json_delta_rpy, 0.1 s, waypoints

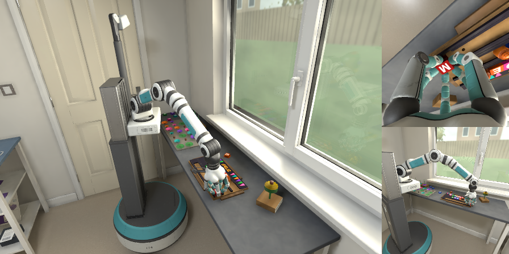R 449 -571 37, 12 3 -99, 96 27 13, 30, tips 0 -22 146, 22 -6 146, 14 19 146, -14 19 147, -22 -6 146. Base. Camera 274 -1388 776, 7 90 -42, 99 -10 -6

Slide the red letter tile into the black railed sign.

{"arm": {"position": {"x": -1.5, "y": -0.4, "z": -1.8}, "rotation": {"roll": -0.5, "pitch": 2.2, "yaw": 0.0}, "grip": 0.10, "thumb": {"thumb_x": 0.0, "thumb_y": 7.3, "thumb_z": -2.8}, "index": {"index_x": -8.2, "index_y": 1.5, "index_z": -3.9}, "middle": {"middle_x": -7.0, "middle_y": -8.6, "middle_z": -5.8}, "ring": {"ring_x": 7.8, "ring_y": -10.0, "ring_z": -6.6}, "little": {"little_x": 9.0, "little_y": 3.0, "little_z": -4.0}}, "base": {"forward": -0.2, "left": 0.5, "turn_left": 0.0}}
